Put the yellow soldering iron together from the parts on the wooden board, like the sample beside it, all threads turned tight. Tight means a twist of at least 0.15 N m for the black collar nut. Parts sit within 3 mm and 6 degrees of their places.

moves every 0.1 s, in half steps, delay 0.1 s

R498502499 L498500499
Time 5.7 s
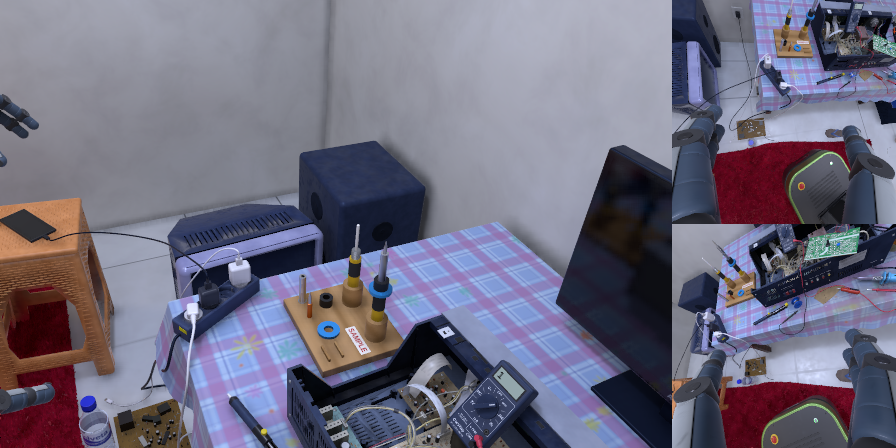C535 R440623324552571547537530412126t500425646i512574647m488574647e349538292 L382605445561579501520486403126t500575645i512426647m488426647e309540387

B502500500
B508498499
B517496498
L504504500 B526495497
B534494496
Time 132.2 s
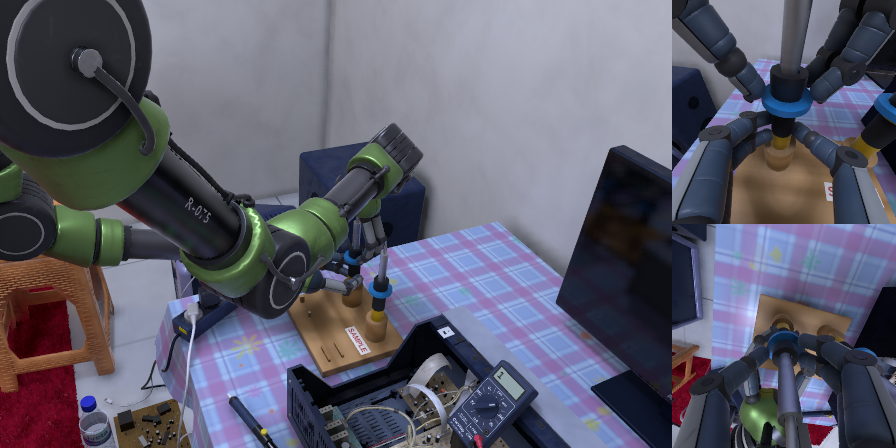C535 R517663464503600499577497436029t500476645i512523646m488522647e479606377 L516678463583535543546500411016t500515645i512482646m488481646e388622419

R495496497498398504500t500499500i500496500m500498500
R495496497498450504500i500496500m500500499
R497500496499522502500t500501500i500499500m500499499
R497500496500582500500t500506499i500498499m500495499
R497502496503624499500t500511497i500494498m500491498
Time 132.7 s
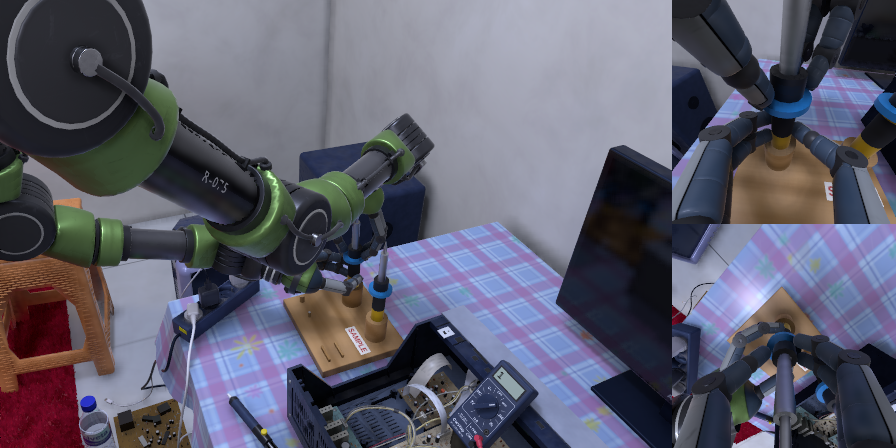C535 R516663464502600499597498474025t500477645i512519647m488521646e485597386 L516678463583535543546500411016t500515645i512482646m488481646e388622419

R497500496503640499500t500513496i500492497m500488497
R496500498504646500500t500511496
R496500498505648498500
R496500500505648498500
R496500500506640497500m500489496
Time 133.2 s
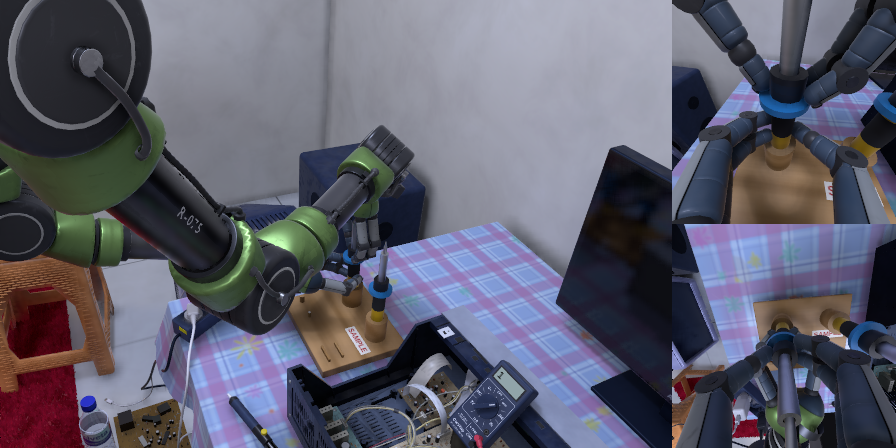C535 R517663464502600497542497409022t500480645i512519646m488520647e477609374 L516678463583535543546500411016t500515644i512482646m488481646e388622419

R496500503506602497500t500507497i500495498m500492497
R496500503505548498500t500500499i500501500m500499499
R497500501503476499500t500495500i500505500m500503499
R498500499500418500500t500494501i500505500m500503499
R499500497498378499500m500504500
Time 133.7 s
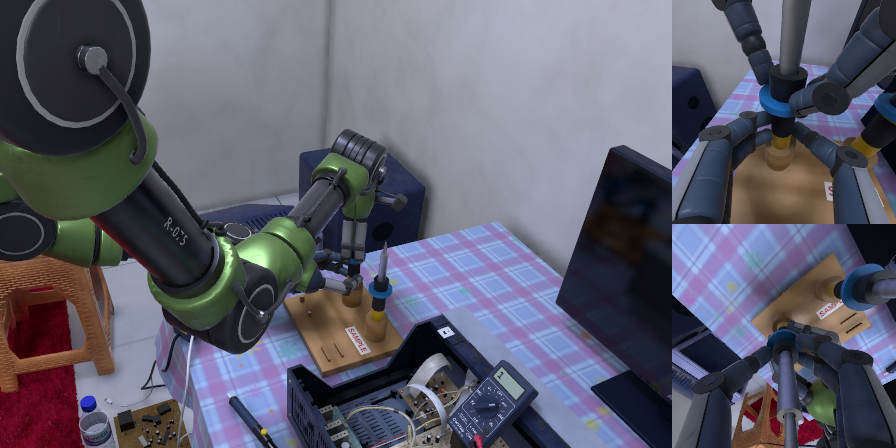C535 R516663464502600499491499400026t500478644i512522646m488521646e471613370 L516678463583534543546500411016t500515645i512482646m488481646e388622419

R498500499499362502500m500502500
R499498502499356502500
R499496502498354504500t500504500i500496500m500496500
R498496499498352504500
R496496498498360504500t500504500i500495500m500496500
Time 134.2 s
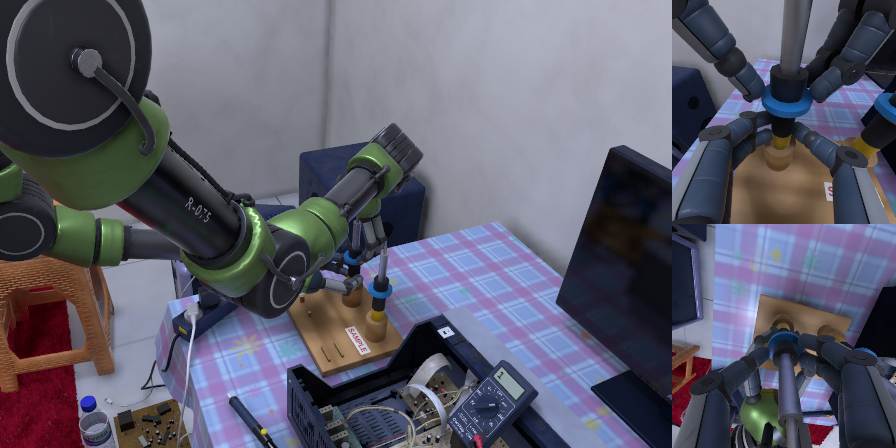C535 R517663464503600498570496428032t500475645i512524646m488523646e480606377 L516678463583535543546500411016t500515645i512482646m488481646e388622419

R496496495500398504500t500499500i500495500m500501500
R496496495500450504500i500495500m500501500
R496498495499522502500t500502500i500499500m500498500
R497500496500584500500t500508498i500496498m500494499
R497502496501624498500t500513496i500493497m500490497
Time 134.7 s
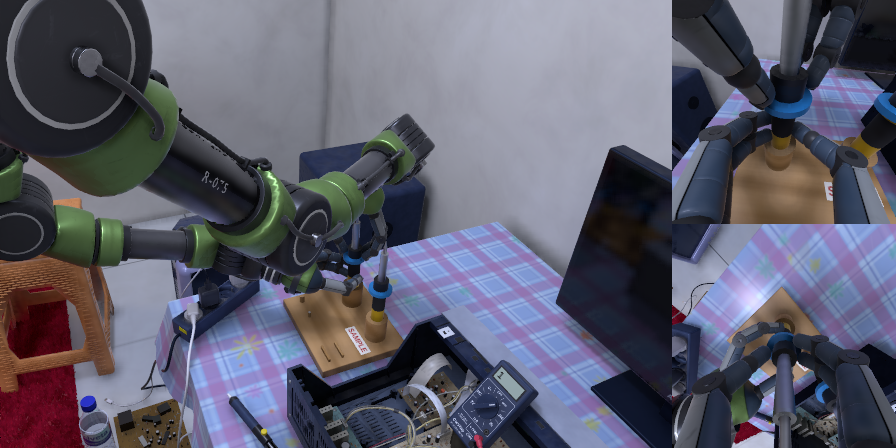C535 R517663464502600500598498480026t500477645i512518647m488522646e485597386 L516678463583535543546500411016t500515645i512482646m488481646e388622419

R497500496503640499500t500512496i500491497m500491497
R496500498505646498500t500511496
R496500498505648498500
R496500500505648498500
R496500500508640498500
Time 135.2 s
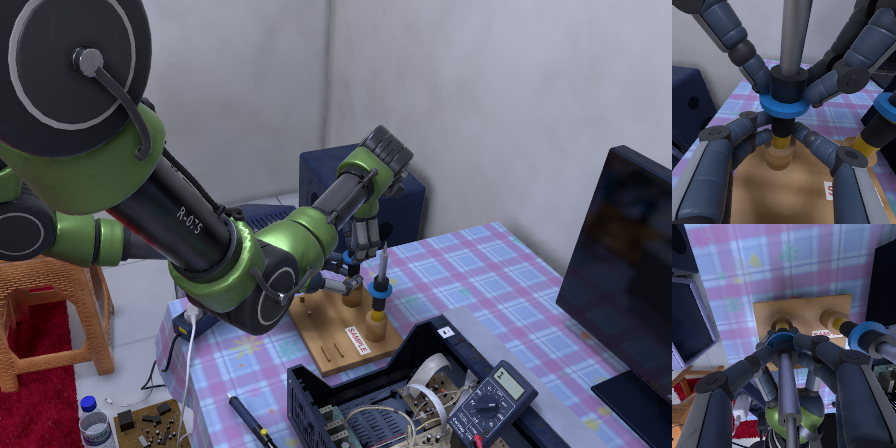C535 R517663464502600497542497409022t500480645i512519646m488521646e476609374 L516678463583535543546500411016t500515644i512482646m488481646e388622419

R495500502508602498500
R496498503505558498500
hold
hold
hold
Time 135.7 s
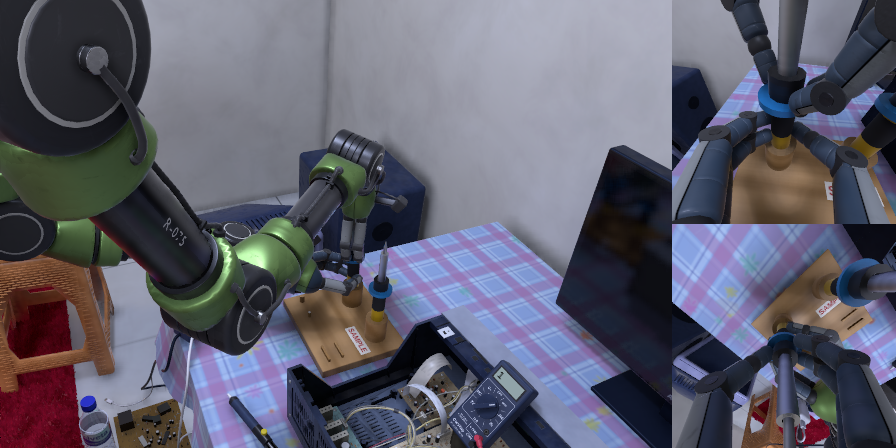C535 R517663464502600499478499402022t500480645i512519647m488521646e471613369 L516678463583535543546500411016t500515644i512482646m488481646e388622419

hold
Rt500509497i500492497m500491497
R496500500501492498500t500503499i500497499m500496499
R496500498500458500500t500497501i500503500m500501500
R496500498500418500500t500495501i500505500m500503500
R498500499499388502500t500494501i500505500m500504500
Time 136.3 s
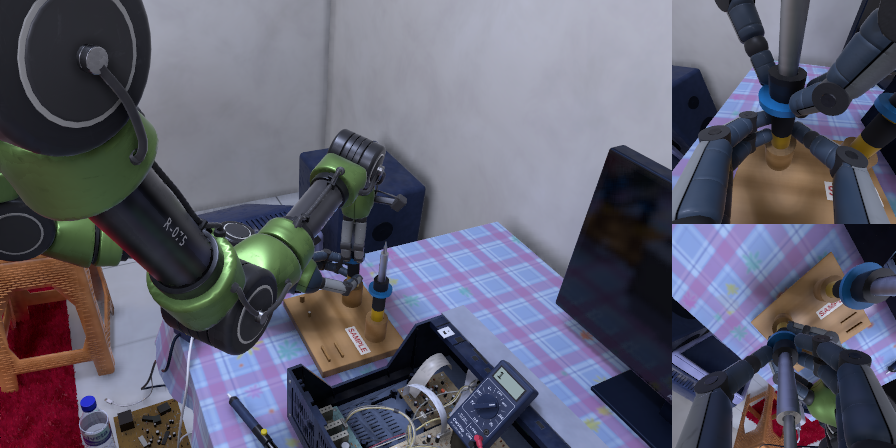C535 R516663464502600499484499401023t500480645i512520647m488521647e471613369 L516678463583535543546500411016t500515644i512482646m488481646e388622419

R500500500499374502500m500503500
R500498500499370502500t500497500i500501500m500501500
R500498500499368502500t500504500i500495500m500496500
R498498499498368504500t500505500m500495500
R498496499498376504500t500505500i500495500m500495500
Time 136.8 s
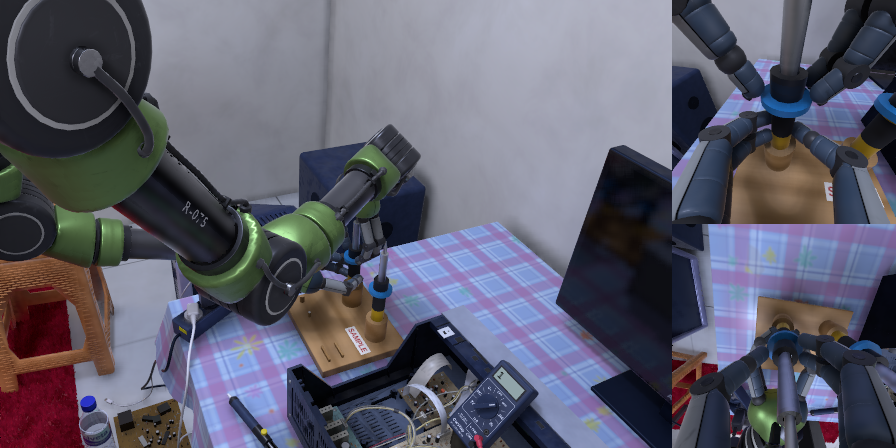C535 R517663464503600499570497428029t500476646i512522647m488522647e478607376 L516678463583535543546500411016t500515644i512482646m488481646e388622419

R496496498498410504500t500500499i500495500m500499500
R496498498501454503500t500503499i500497499m500498499
R496500498502520501500t500509497i500493498m500493498
R496500498503574499500t500515495i500489496m500489496
R497500496503612499500t500516493i500487495m500486495
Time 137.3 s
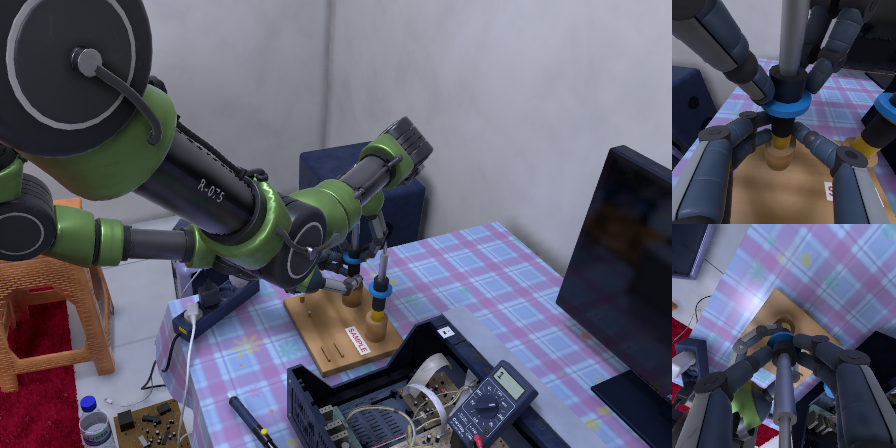C535 R517663464502600500593498464023t500479645i512519647m488521647e484600384 L516678463583535543546500411016t500515644i512482646m488481646e388622419

R497500496503626499500t500516494
R496500498503632499500
R496500498504634500500
R496500500505634498500
R496500500505628498500
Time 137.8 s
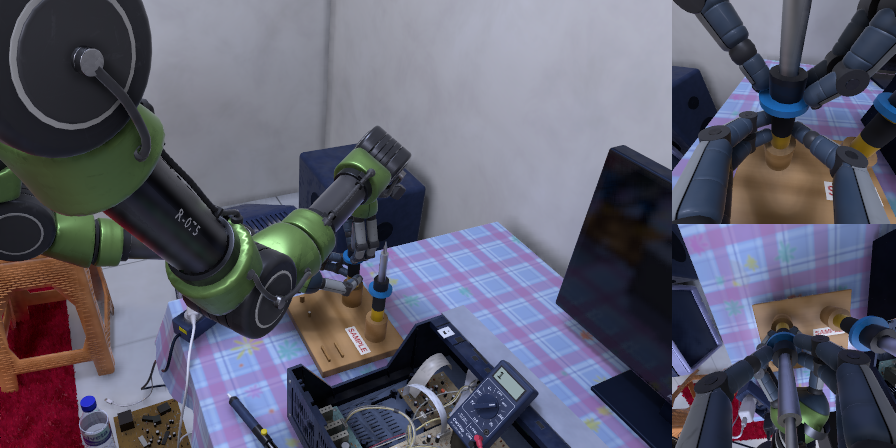C535 R517663464502600498536497407023t500480645i512519647m488521647e476610373 L516678463583535543546500411016t500515644i512482646m488481646e388622419

R496498503505592498500
R496498503505552498500
hold
hold
hold
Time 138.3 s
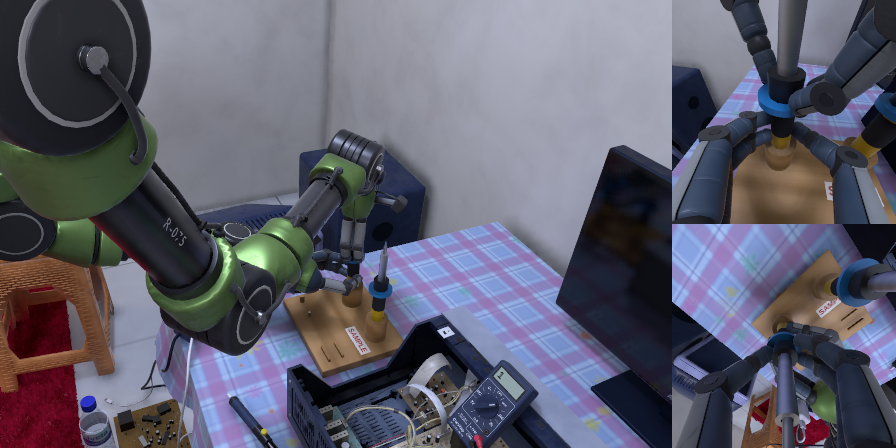C535 R517663464502600499479499402023t500480645i512519647m488521647e470613369 L516678463583535543546500411016t500515644i512482646m488481646e388622419

hold
Rt500514495i500489496m500488496
Rt500506498i500495498m500494498
R497500501500498500500t500498500i500502499m500501499
R497500501500492500500t500495501i500505500m500503500
R498500499500462500500t500494501i500505500
R499500497500430500500
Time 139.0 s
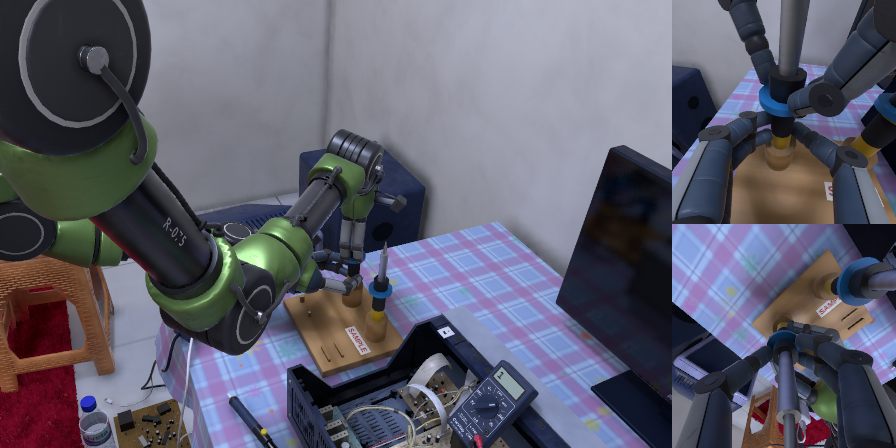C535 R516663464502600499479499402026t500479645i512522647m488522646e470613369 L516678463583535543546500411016t500515644i512482646m488481646e388622419

R499500497499406502500
R498500499499396502500t500504500i500495500m500496500
R500498500499392502500m500495500
R498498499499394502500t500505500i500495500m500495500
R498498499499422502500t500505500i500498500m500498500
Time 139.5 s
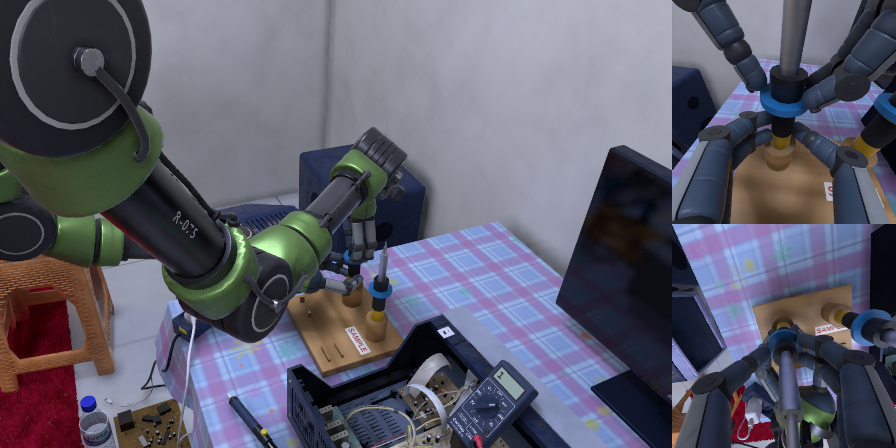C535 R516663464502600498538498407027t500477645i512522647m488521647e476610373 L516678463583535543546500411016t500515644i512482646m488481646e388622419

R498498499502460501500t500505500i500500499m500500499
R498500499502518501500t500503499i500496499m500496499
R499500497502564501500t500508496i500491497m500490497
R499500497503596499500t500514494i500486496m500485496
R496500498503608499500t500513495i500487496m500487496
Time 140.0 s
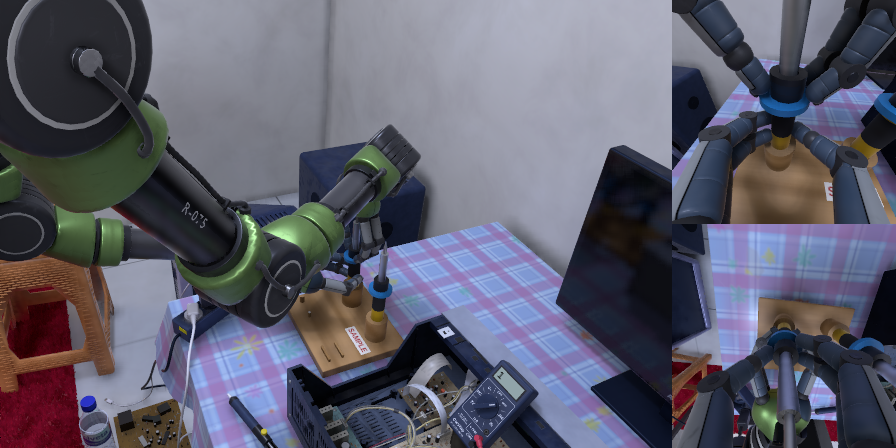C535 R517663464502600499555498416023t500481645i512520647m488521647e478608375 L516678463583535543546500411016t500515644i512482646m488481646e388622419

R496500500504612497500t500511495i500489496m500488496
R497500501504606497500t500513495i500488496m500487496
R497500501504578497500t500515494i500486495m500486495
Rm500485495
R498498499503518499500
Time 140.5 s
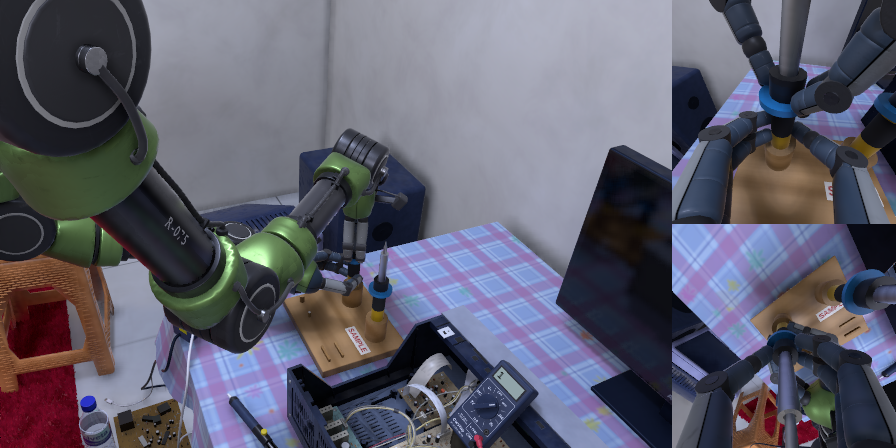C535 R516663464502600498485499401023t500481645i512520647m488521647e471613370 L516678463583535543546500411016t500515644i512482646m488481646e388622419

R498498499
hold
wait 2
R498500499500498500500t500514495i500487496m500486495
Rt500506498i500494498m500493497
R498500499500496500500t500497500i500501499m500501499
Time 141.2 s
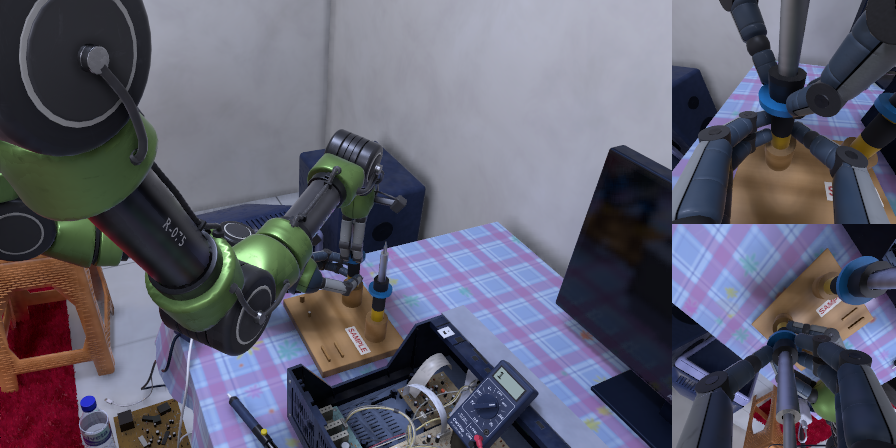C535 R516663464502600499477499403023t500481645i512520647m488521647e470613369 L516678463583535543546500411016t500515644i512482646m488481646e388622419

R498500499500490500500t500494501i500504500m500503500
R498500499500462500500t500493501i500504500m500504500
R499500497500430500500i500503500
R499500497499406502500t500498500i500501500m500501500
R499500497499394502500t500504500i500495500m500495500
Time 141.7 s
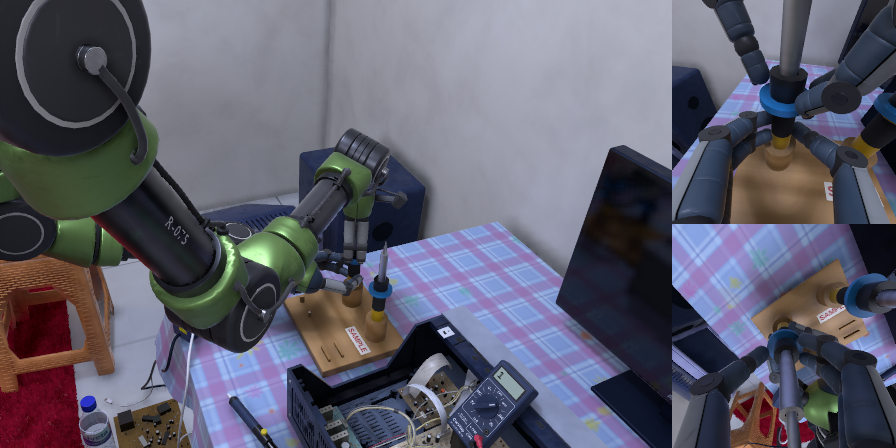C535 R516663464502600499501499400033t500474645i512524647m488524647e472612370 L516678463583535543546500411016t500515644i512482646m488481646e388622419

R498498499499392502500i500495500
R498498499499396502500t500505500i500495500m500495500
R498498499501424503500t500505500i500495500m500498500
R498498499502460501500t500505500i500499500m500499500
R498500499502516501500t500501499i500498499m500498499
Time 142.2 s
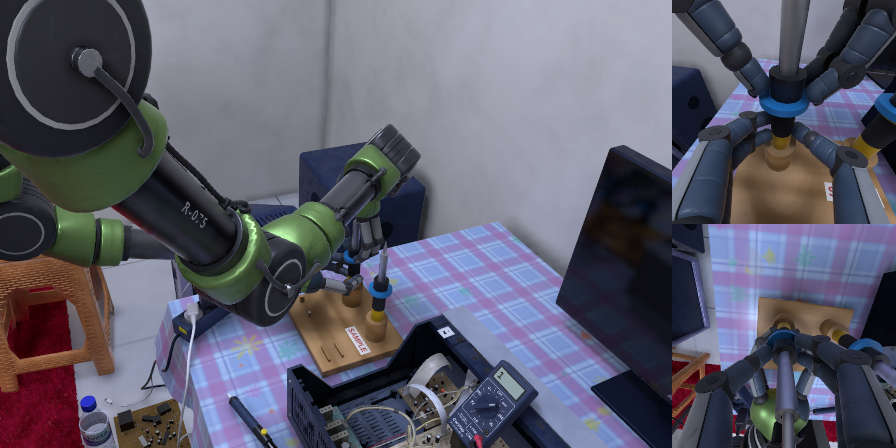C535 R516663464502600499563498423024t500480646i512520647m488521647e478607376 L516678463583535543546500411016t500515644i512482646m488481646e388622419

R498500499500564500500t500506498i500494498m500492498
R498500499501596498500t500512495i500488496m500487496
R496500498503608499500t500517493i500485495m500484494
R496500498505612498500i500486495
R498500499505608498500
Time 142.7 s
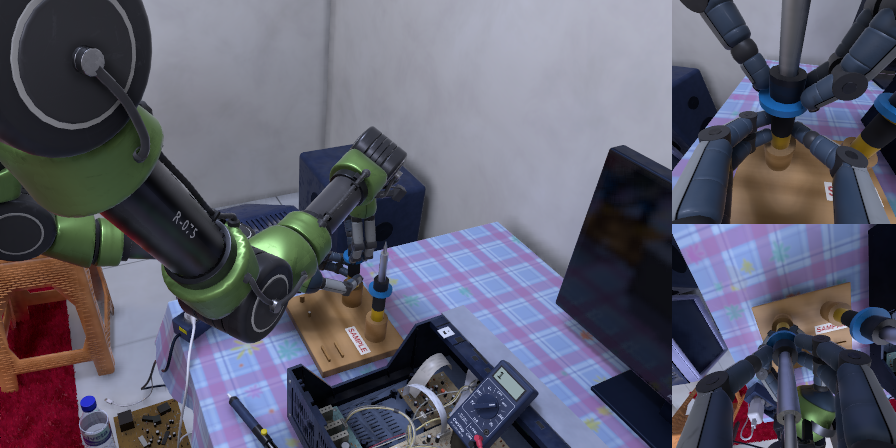C535 R517663464502600498528498404022t500481645i512520647m488521647e475610372 L516678463583535543546500411016t500515644i512482646m488481646e388622419

R497500501505578498500
R499500502503544499500
hold
hold
hold
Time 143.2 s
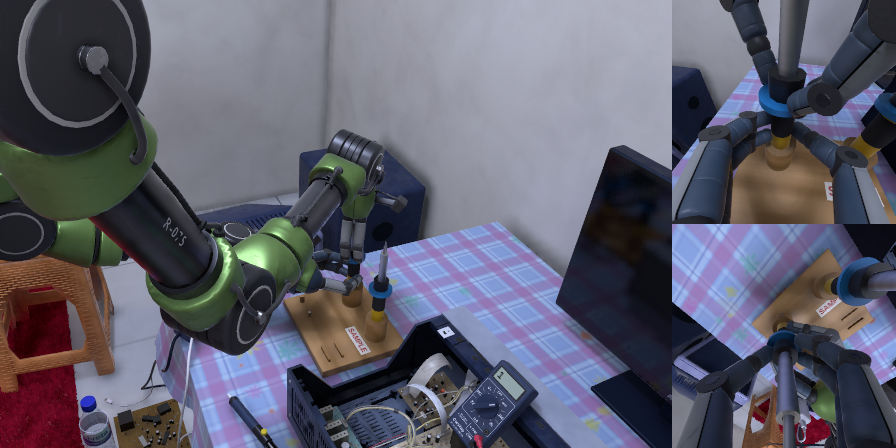C535 R517663464502600499478499402022t500481645i512520647m488521647e471613369 L516678463583535543546500411016t500515644i512482646m488481646e388622419

hold
Rt500514494i500487495m500486495
R496500498501498498500t500506497i500494497m500493497
Rt500497500i500501499m500500499
R498500499500490500500t500494501i500504500m500503500
R498498499500462500500t500493501i500504500m500504500
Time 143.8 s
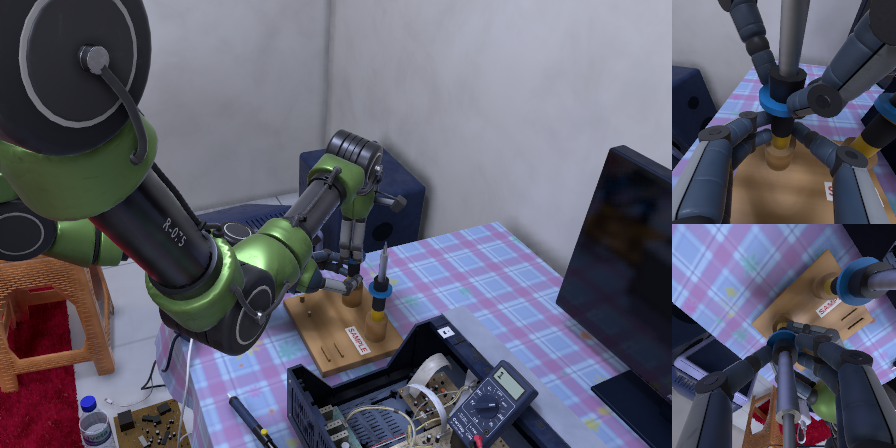C535 R516663464502600499479499402024t500480644i512521646m488521647e470613369 L516678463583535543546500411016t500515644i512482646m488481646e388622419

R499500497499430502500t500495501i500504500
R499500497499406502500t500498500i500502500
R498500499499396502500t500504500i500496500m500495500
R500498500499392502500t500505500i500494500
R498500499499396502500t500505500i500495500
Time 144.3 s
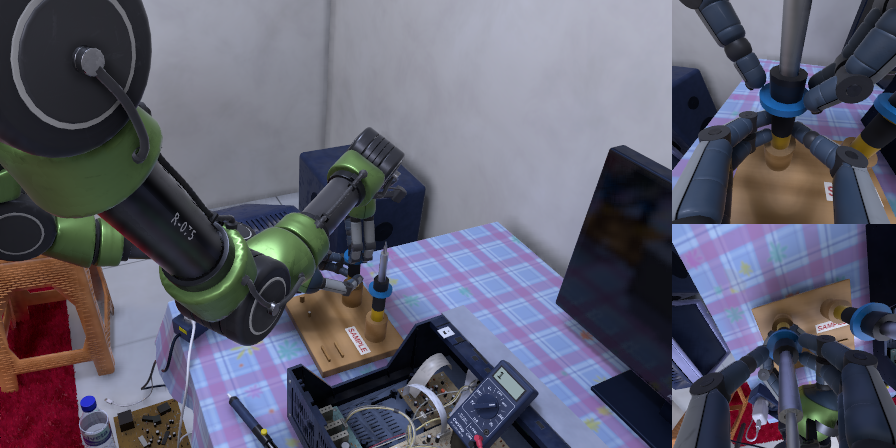C535 R516663464502600498531498405030t500476645i512523647m488522647e474611372 L516678463583535543546500411016t500515644i512482646m488481646e388622419

R498498499501422503500t500505500i500495500
R498498499502460501500t500505500i500501500m500499500
R498500499502516501500t500502499i500498499m500496499
R499500497501564498500t500508497i500492498m500491497
R499500497501596498500t500514494i500487496m500486495
